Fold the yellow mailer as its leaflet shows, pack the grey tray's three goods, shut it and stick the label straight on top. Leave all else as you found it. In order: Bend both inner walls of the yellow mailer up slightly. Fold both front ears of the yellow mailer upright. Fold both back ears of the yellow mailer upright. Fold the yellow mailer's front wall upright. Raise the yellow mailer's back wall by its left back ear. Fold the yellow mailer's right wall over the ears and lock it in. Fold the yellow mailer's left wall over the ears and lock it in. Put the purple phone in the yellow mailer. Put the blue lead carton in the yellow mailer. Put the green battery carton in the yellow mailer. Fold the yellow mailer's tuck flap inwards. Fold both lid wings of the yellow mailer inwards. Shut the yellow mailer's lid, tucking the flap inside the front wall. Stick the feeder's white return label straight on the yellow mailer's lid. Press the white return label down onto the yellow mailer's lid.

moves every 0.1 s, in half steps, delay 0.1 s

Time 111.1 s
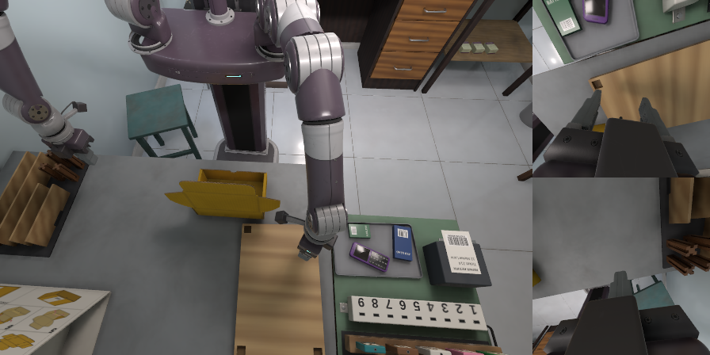C563 R371664347500600500401500511000e391544376 L531675287500600500449500414069e526574340

B506551505
B507556505
B506556505
B505553505
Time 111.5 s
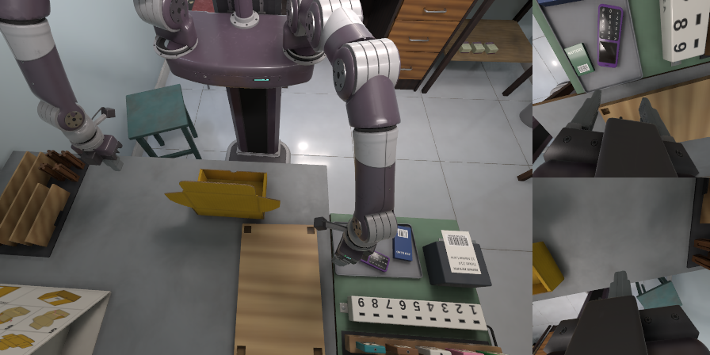C563 R397663341499600500400499510000e415544370 L557676283499600500451500413069e551574336

B505544504
B504532503
B502518502
hold
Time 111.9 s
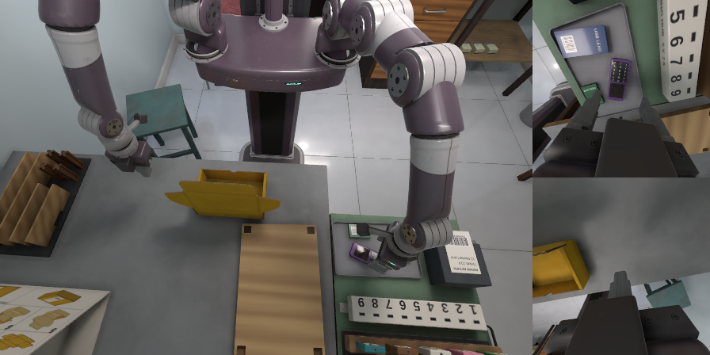C563 R415663336499600500400499509000e430544366 L576676281499600500452500412069e566573334

hold
hold
hold
hold
